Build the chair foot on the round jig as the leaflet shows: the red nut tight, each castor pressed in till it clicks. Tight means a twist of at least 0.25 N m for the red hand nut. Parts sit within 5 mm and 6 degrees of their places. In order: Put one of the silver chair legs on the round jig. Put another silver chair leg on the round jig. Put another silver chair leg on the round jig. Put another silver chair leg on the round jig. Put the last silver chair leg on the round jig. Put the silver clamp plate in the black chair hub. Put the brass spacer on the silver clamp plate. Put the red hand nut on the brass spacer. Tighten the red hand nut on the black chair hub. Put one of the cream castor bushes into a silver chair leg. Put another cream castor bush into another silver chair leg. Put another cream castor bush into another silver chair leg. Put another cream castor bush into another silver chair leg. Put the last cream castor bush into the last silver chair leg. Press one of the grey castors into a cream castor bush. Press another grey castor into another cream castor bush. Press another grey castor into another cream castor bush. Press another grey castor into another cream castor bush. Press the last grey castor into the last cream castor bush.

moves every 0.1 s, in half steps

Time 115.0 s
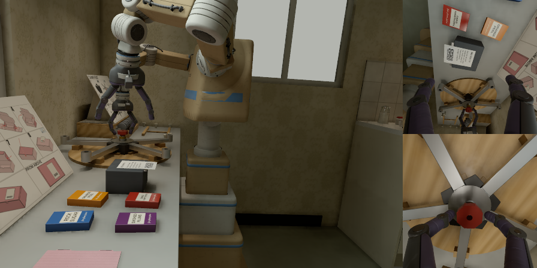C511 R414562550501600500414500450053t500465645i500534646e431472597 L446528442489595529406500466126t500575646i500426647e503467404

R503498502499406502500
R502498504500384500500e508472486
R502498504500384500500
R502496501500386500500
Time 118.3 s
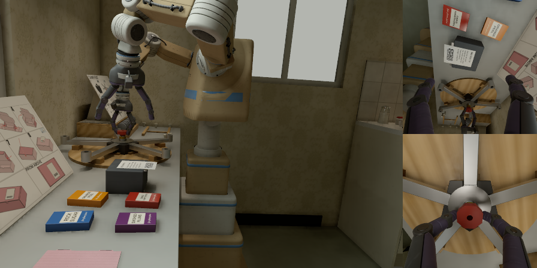C511 R414562550500600500404500527037t500473645i500527646e435460592 L446528442489595529406500466126t500575646i500426647e503466403

Rt500534485i500452473
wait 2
R502498501500546500500
R502498501500594500500
R501496503500614500500
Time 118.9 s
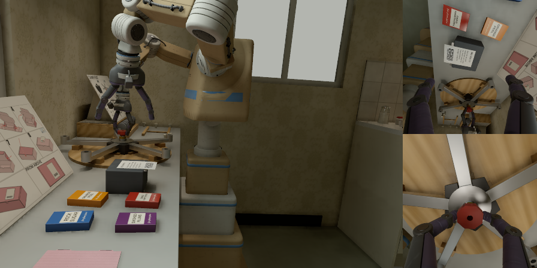C511 R414562550500600500417500556037t500473645i500527646e434462593 L446528442489595529406500466126t500575646i500426647e503467403

R503498502500616500500
R503498502500616500500
R503496502500616500500
R503498502500616500500
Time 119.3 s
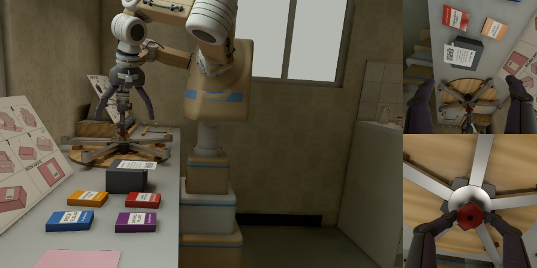C511 R414562550500600500487500599037t500473645i500527646e432468596 L446528442489595529406500466126t500575646i500426647e503467403

R503498502500614500500t500532486i500453474
R503496502500616500500e497518501
R503498502500614500500
R503498502500616500500e500506496
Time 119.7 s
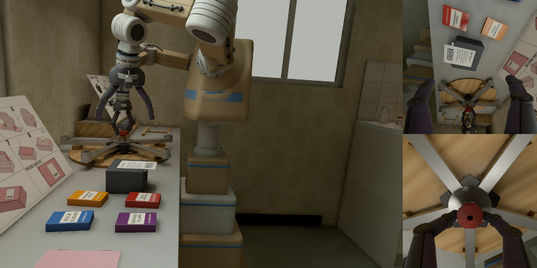C511 R414563550500600500565500576037t500473645i500527646e431472597 L446528442489595529406500466126t500575646i500426647e503467403

R503496502500616500500e501500494
R502498501500614500500e501500494
R502498501500614500500e501498494
R503496502500614500500e503498495
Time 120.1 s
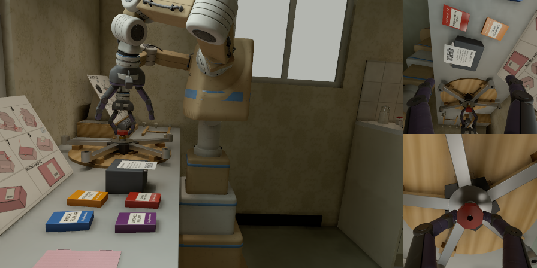C511 R414563550500600500600500503037t500473645i500527646e431472597 L447528442489595529406500466126t500575646i500426647e503466403

R502498501500616500500e501502494
R502496501500616500500e500502496
R502498501500614500500e500500496
R502498501500618500500e500502496
